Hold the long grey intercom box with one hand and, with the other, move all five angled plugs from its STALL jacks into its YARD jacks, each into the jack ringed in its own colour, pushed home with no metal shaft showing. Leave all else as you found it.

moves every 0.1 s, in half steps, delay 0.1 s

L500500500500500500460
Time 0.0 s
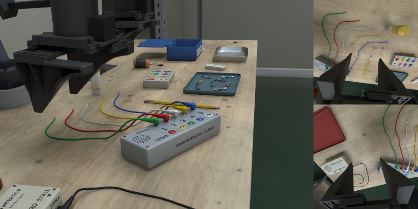C520 R462539372498600501533500594075 L475539444499600503534498594075

R504500502502494496500 L508500493499502497460
R508500502502486492500 L522498485495506493460
R514500503503476486500 L535496474491512488470
R521502503504468480500 L546494466488516484500
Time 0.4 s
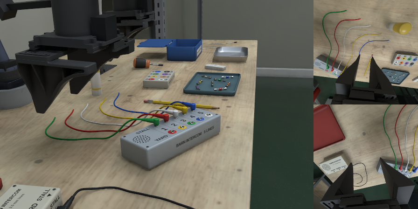C520 R463540373501600502529498596075 L477539442501600501536499593020

R528502504504464477500 L553494465488516484500
R532502504505462475500 L556494465486518483500
R532502504505460475500 L557494467487518482500
R531506501506462473500 L556496465487520482500
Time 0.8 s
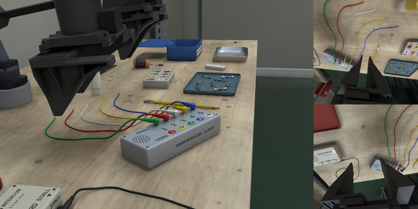C520 R468540373513599505508494599075 L485538437510599493545502589018

R530508500505462475500 L557498463487520482500
R529508502505460475500 L559500464487520482500
R531508501505460475500 L559500464486518481500
R529510502506460473500 L557500463486518481500
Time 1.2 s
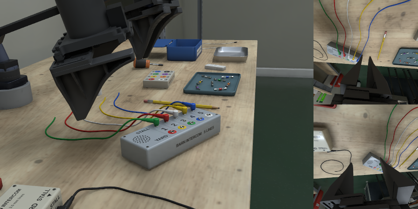C520 R473541373525596512484491598075 L494538431519597484555503583018

R530512503506460473500 L555504462487520482500
R528514504505462475500 L551512466488520484500
R529518505506462476500 L550518468490520485500
R528526504505462478500 L552516467488518484500
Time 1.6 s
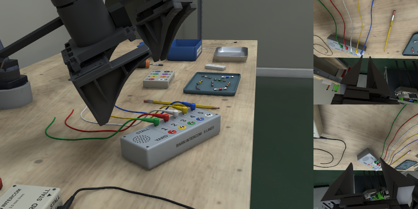C520 R478544373535591522461493592075 L503538425526593474565504576018

R528528504505460478500 L553518465489518483500
R528528504505460478500 L555520466489520483500
R526526503505462478500 L551518469488520484500
R521524503506468481500 L545516472489516487500
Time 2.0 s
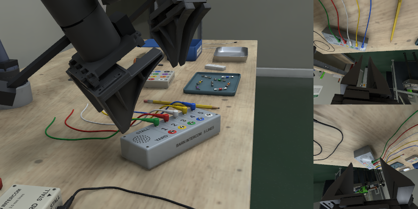C520 R483548374541585534440497580075 L512540419531588464573502568018

R517520502504474484500 L537514479492512489500
R512516502504480489500 L528512483493510492500
R509510500502486492500 L519510490
hold
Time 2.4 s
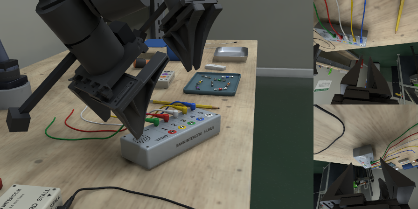C520 R486550374543580542429502570075 L517542415534584457578501563018

hold
hold
hold
R510506508507500492500
R523508517513500484500
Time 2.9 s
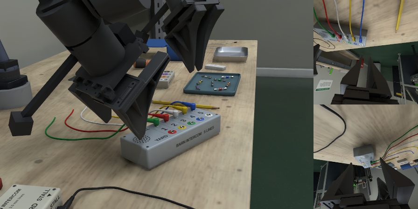C520 R486550374543579543427503569075 L518542415534583457578501562018

R535518531520500477500
R544526540524498472500
R542534539525498471500
R534538537522498476500
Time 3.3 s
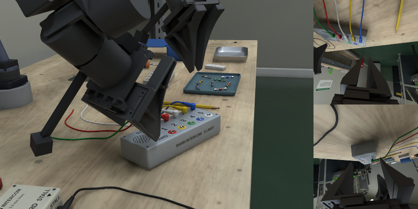C520 R493554379553567551428505569075 L518542415534583457578501562018

R522534530517498482500
R513528521511498488500
R507518513
R503512506
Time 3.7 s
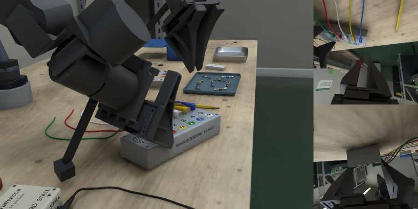C520 R497559383560556557428507569075 L518542415534583457578501562018

R500508504
hold
hold
R497504505502500501460
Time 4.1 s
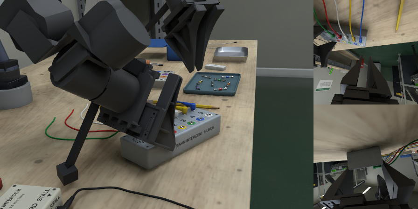C520 R497559383560556557428508569075 L518542415534583457578501562018

R497504505502500501460
R498504504502500501460
R499504502502498501490
R499504502502498501490
R498504504502498501490
R495508504
R479528500500502512500
R462548498497504521500
R461552497498504524500
R460552494
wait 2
R472534501499502515500 L501508494501502498500
R484516505501502507500 L501508489
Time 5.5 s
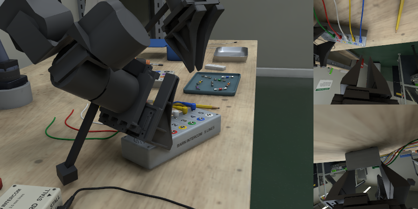C520 R497560383560556557428507569065 L518542415534583457578500562018

R496498507501500498500 L502510488
R505484512501500494500 L500510484499502497500
R507480520502504492500 L497520480502502496500
R506480526503510490500 L498530478504504497500
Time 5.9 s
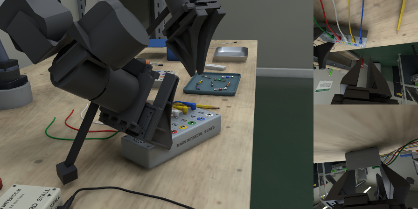C520 R497559384561556557429507570065 L518543413534583457579499562018

R509480530503512490500 L500540479507504499500
R510480528503510490500 L500538484
R506486522503506495500
R504492514502502496500 L502508492501500498500
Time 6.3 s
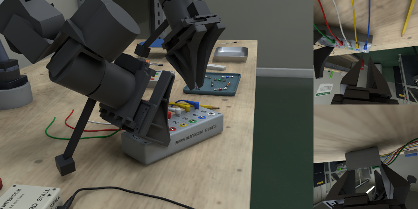C520 R497559387566555551435508575065 L517550411534585459580497560018

R503496506501500498500
R497504501499502502500
R479528500498504512500
R461550497496506523500
R458554497495506525500
R458554497
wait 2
R445566497496506532500 L497510496504498502500
R432580495495508538500 L495516497507498504500
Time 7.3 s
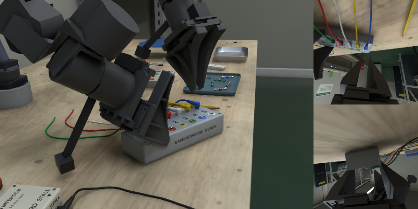C520 R497559388566556551436506576065 L518549410534585459580497560018

R421592495493508546500 L495526497
R409604495493508553500 L496532498505498503500
R394616494492510560500 L499532497
R381628492491510566500 L498532499504500502500
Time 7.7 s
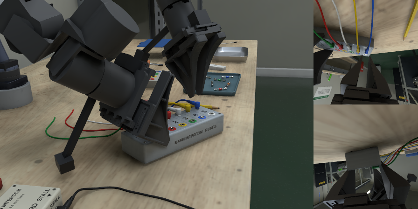C520 R496560388565556551436506576065 L517553410533586462579497561018

R368638491490510572500 L497528501
R355646489489510578500 L499522502
R353648490 L499516502502500501500
R353648490488510580500
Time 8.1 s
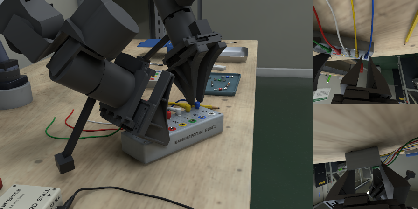C520 R496560388565557551436505576065 L517556410533587463579497561018

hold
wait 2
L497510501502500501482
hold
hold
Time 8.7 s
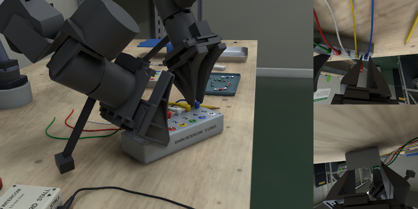C520 R496560388565557551435505576065 L517557410533587463579497561011

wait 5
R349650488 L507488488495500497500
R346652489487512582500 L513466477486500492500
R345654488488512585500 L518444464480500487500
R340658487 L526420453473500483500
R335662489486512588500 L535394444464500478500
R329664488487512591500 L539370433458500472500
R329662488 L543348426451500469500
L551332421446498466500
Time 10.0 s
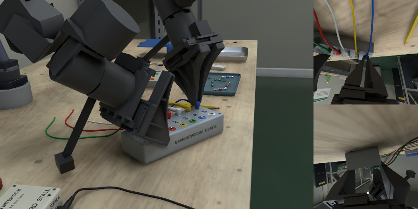C520 R496561388564557551435504576065 L518555409533586462579497562008

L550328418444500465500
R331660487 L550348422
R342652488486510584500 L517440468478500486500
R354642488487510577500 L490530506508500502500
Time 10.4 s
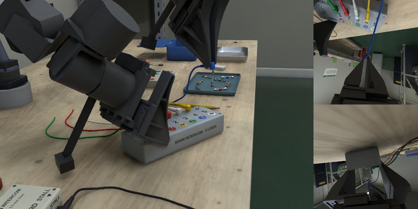C520 R496561388564557551436505576065 L524535400544570444578500562010

R354646488 L488544518512500507500
R354648488489510578500 L495526509507500504500
hold
hold
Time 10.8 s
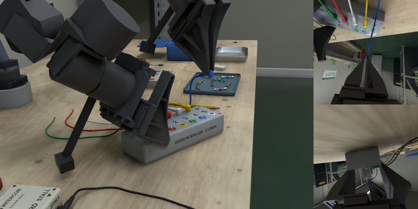C520 R496560388565557551436505576065 L522540402543574448578499562008

R372634489489510569500 L498530499509512505500
R389620489491510561500 L498550499514524508500
R406606489493508553500 L494552494518534510500
R423592490494508545500 L490540492516538509500
R437576490495506538500 L488522489515540506500
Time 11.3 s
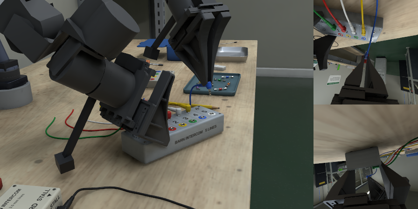C520 R496560388565556551436506576065 L522546401534579448585498553008

R450564491496506532500 L484512487515540506500
R451562494497506530500 L491516491515538506500
L497520496512532507500
L496522495509522505500
